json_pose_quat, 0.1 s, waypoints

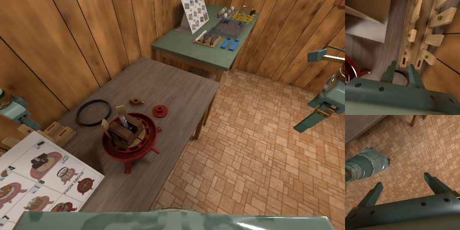R 365 -371 323, 1 1 -100, 70 -71 0, 110. L 410 545 181, 0 0 -100, 41 91 0, 34. Base. Camera 126 1 629, 61 1 -80, 1 -100 0
{"right": {"position": [0.365, -0.371, 0.323], "rotation": [0.001, -0.925, -0.381, -0.006], "gripper": 0.110}, "left": {"position": [0.410, 0.545, 0.181], "rotation": [0.001, -0.210, -0.978, -0.001], "gripper": 0.034}, "base": [0.000, 0.000, 0.000]}

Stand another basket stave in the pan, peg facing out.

{"right": {"rotation": [0.001, -0.924, -0.383, -0.006]}, "left": {"position": [0.404, 0.565, 0.162], "rotation": [-0.002, -0.184, -0.983, -0.006]}, "base": [0.000, 0.000, -0.001]}
